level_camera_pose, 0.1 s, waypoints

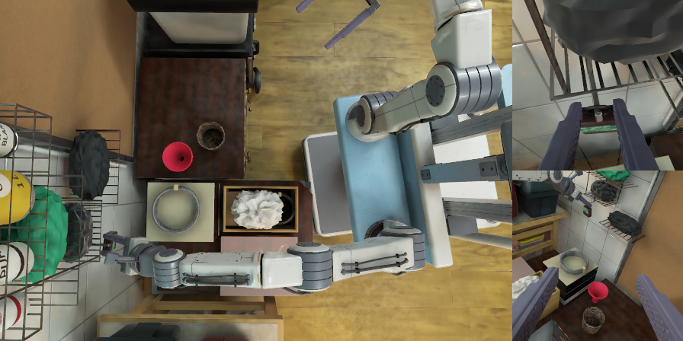R 123 614 329, -74 38 -56, -64 -12 76, 80. L -376 821 -140, -81 57 10, 12 0 99, 31. Camera 1291, 1 100 6, 100 -1 0
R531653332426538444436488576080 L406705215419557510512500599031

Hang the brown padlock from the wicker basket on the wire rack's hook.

L406705215419558510512499599047
